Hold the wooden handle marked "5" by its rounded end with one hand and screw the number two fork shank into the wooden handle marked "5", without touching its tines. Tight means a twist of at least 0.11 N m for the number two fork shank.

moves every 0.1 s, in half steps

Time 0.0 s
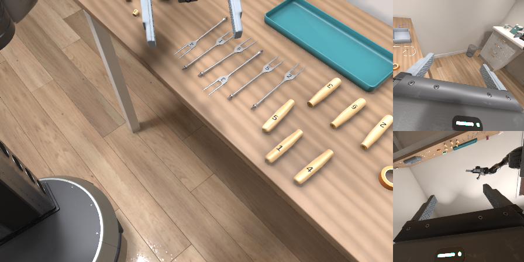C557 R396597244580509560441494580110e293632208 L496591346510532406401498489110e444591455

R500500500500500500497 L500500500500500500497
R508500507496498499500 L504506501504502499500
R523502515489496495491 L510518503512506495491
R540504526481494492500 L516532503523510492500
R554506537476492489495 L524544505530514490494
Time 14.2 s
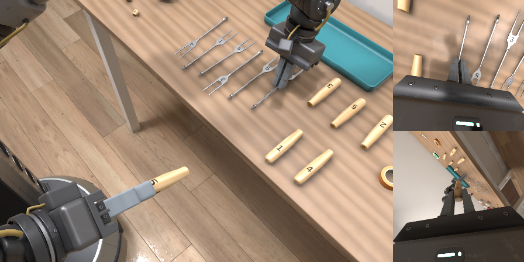C557 R479612300565547559435575512019e374585238 L539666387480596481431500572004e492563396

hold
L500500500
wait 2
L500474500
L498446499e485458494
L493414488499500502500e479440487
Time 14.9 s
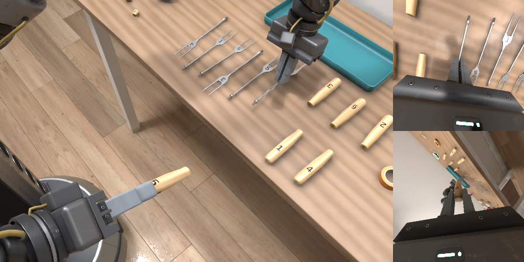C557 R479612300565547559435575512019e374585238 L540661387480596481431500572004e490560396

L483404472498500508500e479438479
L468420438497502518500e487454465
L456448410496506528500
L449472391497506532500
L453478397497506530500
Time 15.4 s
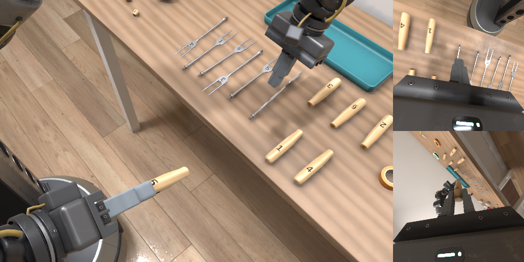C557 R479612300565547559435575512019e374586238 L532645371465592480434491574000e488550387

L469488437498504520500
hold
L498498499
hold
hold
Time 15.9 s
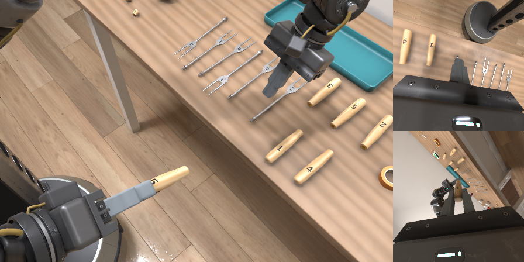C557 R479611300565547559435575512019e374585238 L528644363457588480436486575000e489550383

hold
L514504517500500492532
L530508538503500484500
L546516562503502476500
L554518570502502473500
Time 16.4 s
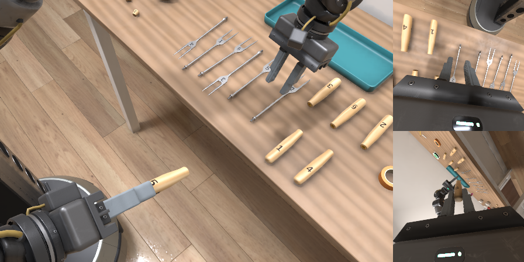C557 R479612300565547559435575512019e374586238 L535646371467592481435492576032e489551384

L552518565502502473500
L543512552502500478500
L524506530502500486500
hold
hold
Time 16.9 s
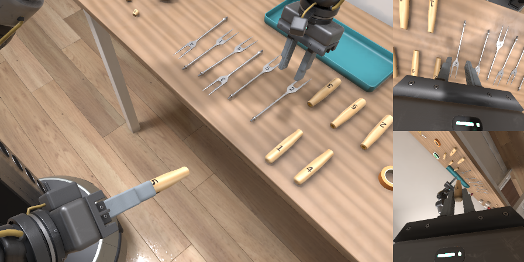C557 R479612300565547559435575512019e374586238 L542648380479596482435500576032e489552389

L498500499
hold
L498508499500500500497
L495524496500500500497
L490546493
L487562488
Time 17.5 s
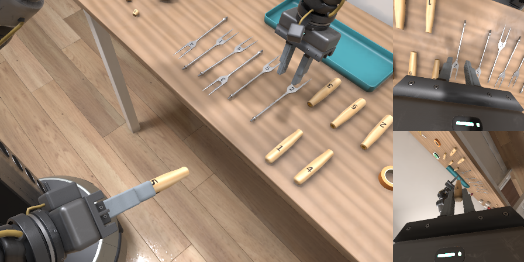C557 R479612300565547559435575512019e374585238 L541652379479596482435500576029e490554389

L487566488500500500497
L488560490
L492544493
L493528496
L497514497
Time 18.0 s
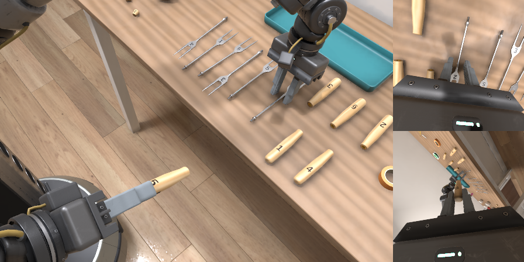C557 R479612300565547559435575512019e374585238 L539665377479596482435500576026e493561389

hold
hold
hold
L500502500500500500474
hold
hold
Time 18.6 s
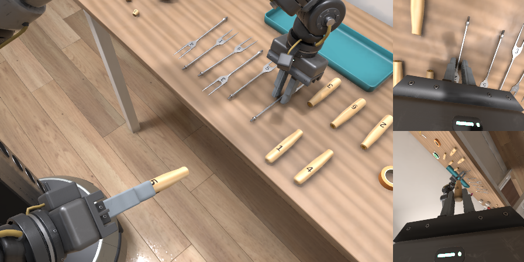C557 R478611300565547559435575512019e374586238 L539666377479596482435500576008e493561389

hold
hold
hold
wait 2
L500478500
L498452499499498502500
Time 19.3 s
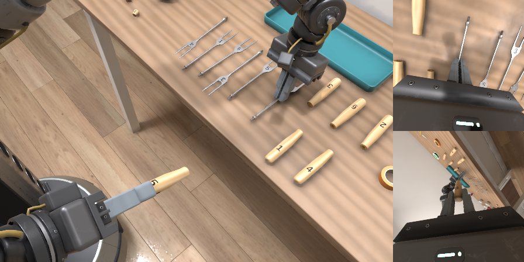C557 R479612300565547559435575512019e374586238 L539664377479596482435500576004e492560389

L494422492499498504500
L487410480500500508500
L472420452501504519500
L458442425502504530500
L448464408502506536500
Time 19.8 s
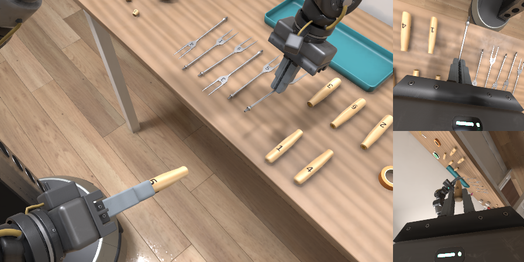C557 R478611300565547559435575512019e374585238 L533646367466592483436491577004e489550383

L446472401501506540500
L444474400501506540500
L444472400501504540500
L444472400501504540500
L444472400501506540500
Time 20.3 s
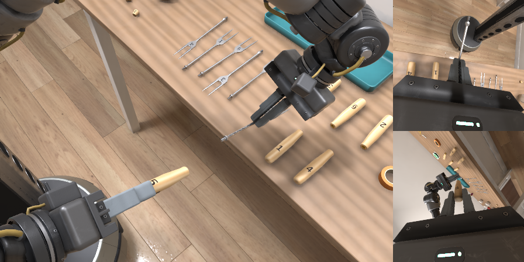C557 R479611300565547559435575512019e374585238 L519640343437576487447470579004e492554369

L445470404500506535500
L448470416500504529500e505516462
L454470436e500500477
L462474460500500508500
L477482479
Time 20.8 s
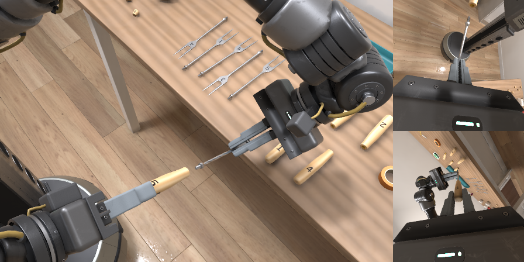C557 R479612300565547559435575512019e374586238 L509633326424565489455461580004e493555362

hold
hold
hold
hold
hold
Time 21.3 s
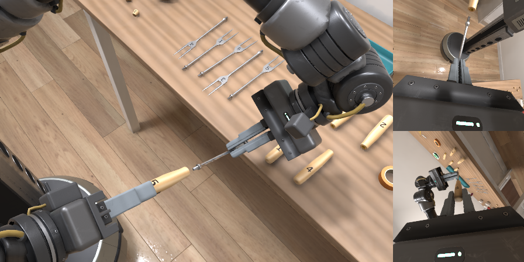C557 R479612300565547559435575512019e374586238 L508633326424564489455461580004e493555362

hold
hold
R498500499
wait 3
L490494497501500498500
L485490494
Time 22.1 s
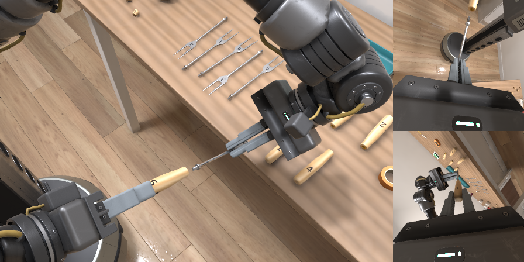C557 R478612300565547559435575512019e374586238 L508633326425565489455461580004e492555362

L484490491502500499500
L490494493
L495496496
L497496497
L497496497
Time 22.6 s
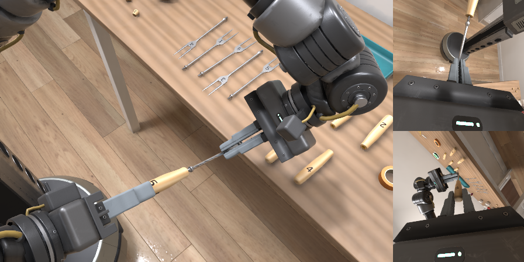C557 R478612300565547559435575512019e374586238 L506631325425565489454460580004e491552362

R500498500505504504500 L495496496497498497500
R500498500529522527500 L497498497490492491500
R499500502558542552500 L496498499480486484500
R501500504576556568500 L498498501475482478500
R501500504580558574500 L498498501473480478500
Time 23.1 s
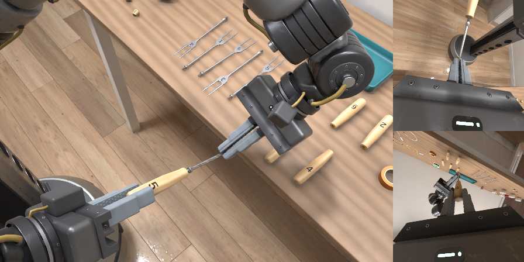C557 R478611299565547559424545547019e375590238 L505631324433571477445474580004e490550374

R501500504580558574500 L498498499473482478500
R501500502580560574500 L498498499473482478500
R501500502582560574500 L498498499473482478500
R501500502580558574500 L498498499473480478500
R501500502580560574500 L498500499473482478500
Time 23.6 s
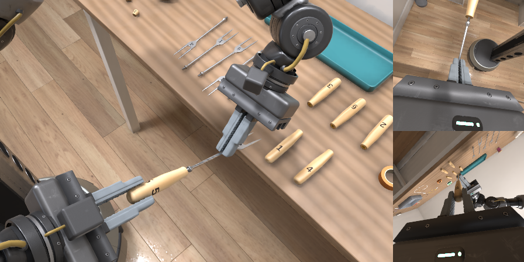C557 R478611300565547560451465580019e377598242 L505631324451574454432500573004e486553400

R501500502580560574500 L498500499473482478500
R501500502580560574500 L498500499475482478500
R502500501580560574500e507522519 L499500498475482478500
R499500502581560572500e504512507 L499498498473482478500e469536570
R499500502581560572500e502504501 L498498499473482478500
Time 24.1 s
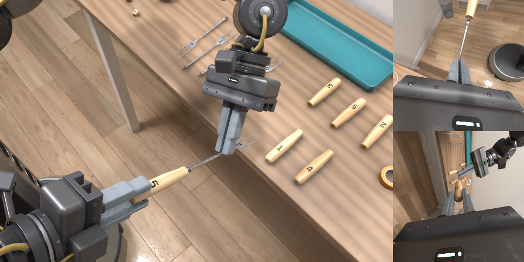C557 R478611300565548559533412535019e379604246 L505631324476568431424532557004e479561420

R499500502582560574500e499498498 L496498499473482478500
R502500501582558574500e500496500 L498498499473482478500
R502500501581558572500e503502503 L498500499474482476500
R502500501581560572500e499508502 L500500500474482476500
R501500502581560572500e501508502 L499500502473482478500
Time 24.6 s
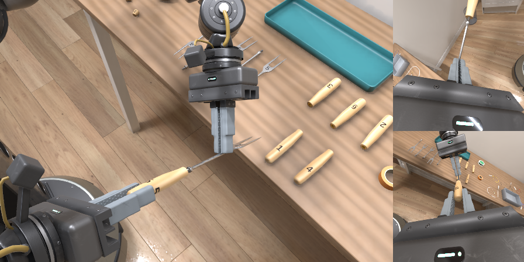C557 R478611300565548560576454454019e379604246 L505631324501553415426557535004e472564430

R502500501581560572500e499502498 L501500502473482478500
R502500501581560572500e497502497 L501500502474482476500
R501500498581560572500e500506500 L501500502474482476500
R501500498581558572500e501506502 L501502502476482476500
R499502498576554568500e500504500 L501504502477484479500
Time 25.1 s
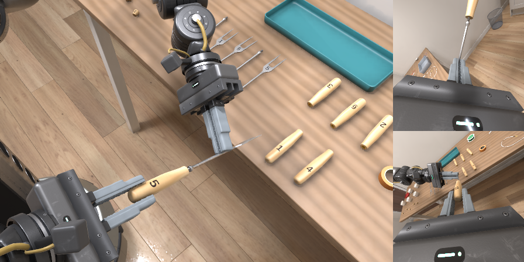C557 R479611300565547559543542420019e380604247 L505631324524531408436576509004e470570434

R499498498550536544500 L501502502486490485500
R498498499522516519500 L501502502493494494500
R499498498505504504500
L499502502500500500500
L501500502
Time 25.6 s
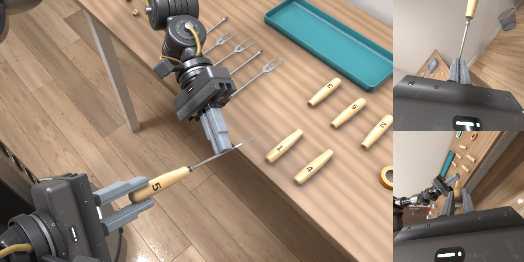C557 R479612300565547559519565427019e380604247 L505631324530523407440580500003e472574434

hold
hold
R499498498469478470500 L500502500510508507511
R499498498439456445500e488474478 L500502500520514516500
R497496497421444429500 L500500500527518522500
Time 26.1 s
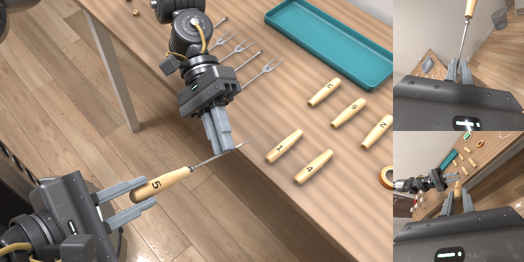C557 R479612300565547559546538420019e379602245 L506632324523532408435576510014e471571434

R496496499420442426500 L498498499526518524500
R498498499420442426500 L500500500526520524500
R500500500420442426500 L502502499526520524500
R500500500420442426500 L502502499528520525500
R498500499422442427500 L501502498526518524500
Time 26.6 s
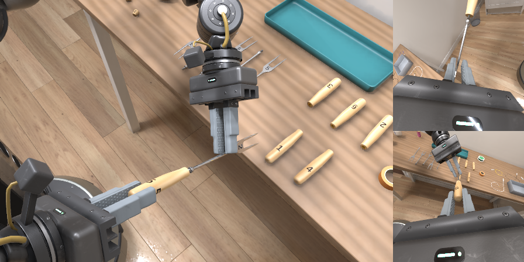C557 R479611300565547559575451457019e376594240 L506632324499554416425556536014e472566431

R498498499420442426500 L499500498527518522500
R498500499420442426500e490452491 L499502498527518522500
R500500500420442426500 L499500498527518522500
R500500500421444429500 L499502498526520524500
R498498499422444427500 L500500500526520524500
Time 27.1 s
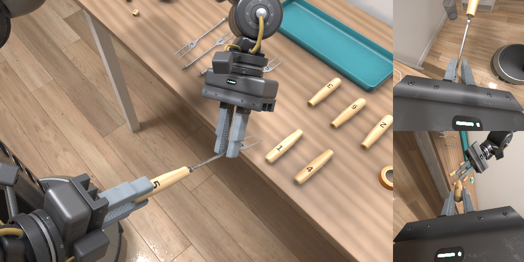C557 R479612300565547559538412529019e374583238 L506632324478567429424533556014e480566422

R499498498420442426500 L498502499526518524500
R499498498420442426500 L498500499525518522500
R500498500420442426500 L496500499525518522500
R498500501422442427500 L498498499524518524500
R498500499421442429500 L496500499524518524500
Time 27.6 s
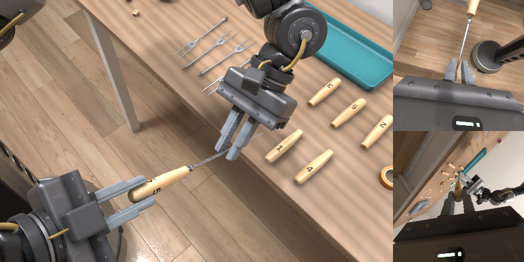C557 R479611300565547559462453580019e372573239 L505632324454573450430505571014e487559403

R500500500421442429500e497452518 L498500499524520524500
R500498500420442426500 L498500501527520522500
R500498500420442426500 L498500501527518522500
R498500499420442426500 L497500503526518524486
R498500499420442426500 L498498501524518524500
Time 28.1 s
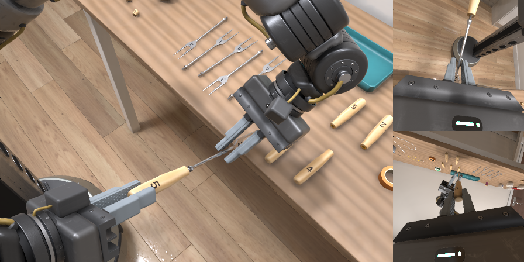C557 R478611300565547559425548545019e372563243 L505632324431569477446472580014e491552376

R500500500431450436500e502480515 L498498501521516521500
R500498500480484482500 L498500499507504506500
R499498502536526534500 L500500500489492488500
R499498504573552565500 L499500502477484479500
R496498505581558572500 L499498502474480476500
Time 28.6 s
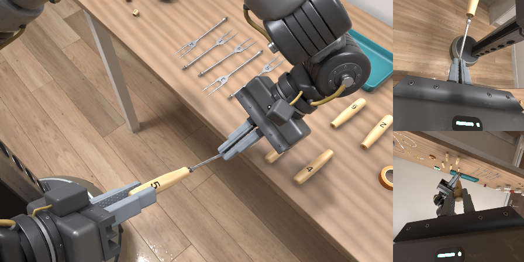C557 R479611300565547559424537554019e372563243 L505633324434570474444477579003e491552374

R498500501581558572500 L501500498474480476500e490522618
R501500498581558572500 L502500494474480476500
R501500498580558574500 L503500497475480478500
R500498500580558574500 L502500499475480478500
R499498502580558574500 L500500500473480478500
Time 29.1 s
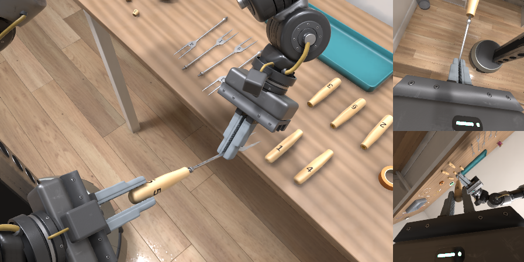C557 R479611300565547559465449579019e372574238 L505633324454573449430506571004e488560402

R498498499579558571500 L501500498474480476500e476560595
R498498499579556571500e504534495 L501500498475482478500e472548581
R498500499578556569500 L501500496477482479500e468524566
R498500499579558571500 L501500496476482476500e462502558
R500498500579558571500 L501498498476480476500
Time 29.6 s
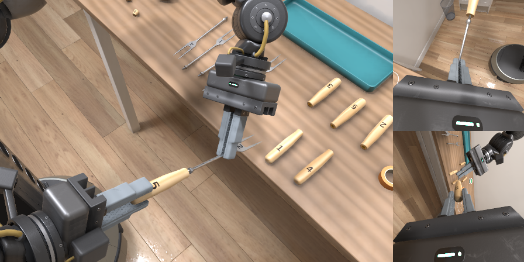C557 R479612299565548559533412535019e373583238 L506633323475567430425531558004e481569421

R499498502581558572500 L500498500476480476500
R499500502581558572500 L500500500475480478500
R499500502581560572500 L500500500474482476500
R500500500579558571500 L500498500474482476500
R500500500581560572500 L500498500474480476500
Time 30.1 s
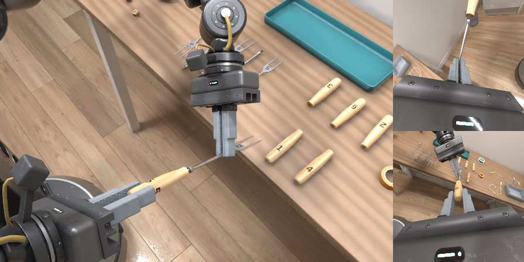C557 R478611300565548559576461449019e376594240 L506632323502551414426559533004e473567430

R500500500581558572500 L500498500475482478500
R500500500580558569500 L500498500475482478500
R500500500581558572500 L502498501476482476500
R500500500581560572500 L500498500474482476500
R500498500578556569500 L500498500475482478500
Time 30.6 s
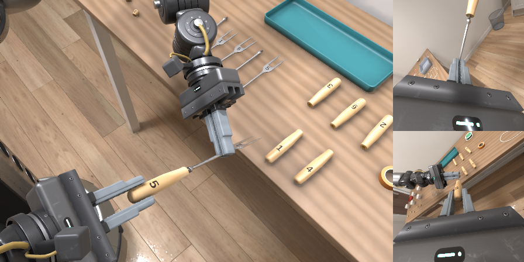C557 R478611300565548559544539419019e379602245 L506632323522531408435576510004e471572434

R501498498555538547500 L500498500484488485500
R501500498525518520500
hold
L498500499498500499500
R500498500500500500500
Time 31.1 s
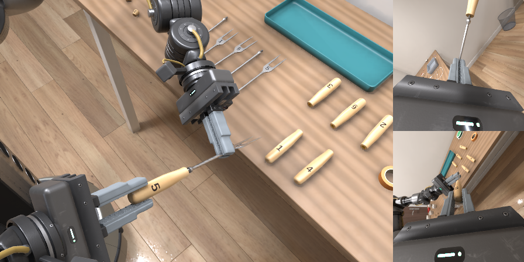C557 R478612300565547559520565427019e380605247 L506632323529523407441580501004e473575433

hold
R500498500
R498498499487490486500e495492488 L498498499505504506510
R498498499457470460500 L496500499513512512500
R498498499433452438500 L496500499522518519500
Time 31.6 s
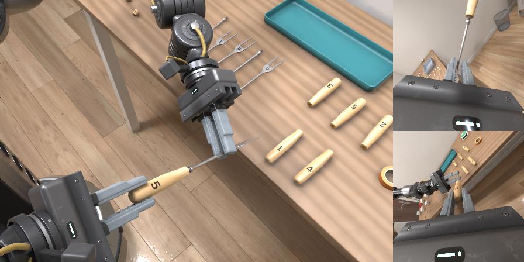C557 R479611300565547559538547420019e379603246 L506632323524528407437577508014e472574433

R498498499421444429500 L498502499525518522500
R500500500421442429500 L500500500526518524500
R501500498420442426500 L500502500526518524500
R501500498420442426500 L499500502526518524500
R498500499420442426500 L498502501527518522500
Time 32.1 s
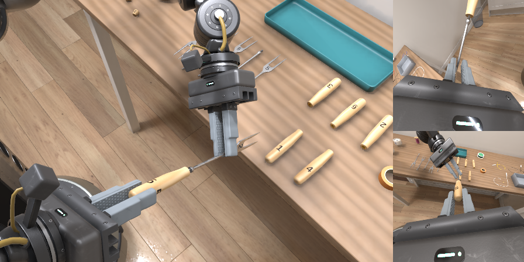C557 R479612300565547559576460448019e377596241 L506632323502550414426559533014e472568431

R498498499420442426500 L498500499527520522500
R498498499420442426500 L498500499527520522500
R500500500420442426500 L498500499526518524500
R500500500421442429500 L500500500527518522500
R498498499421442429500e488450492 L498500499527518522500
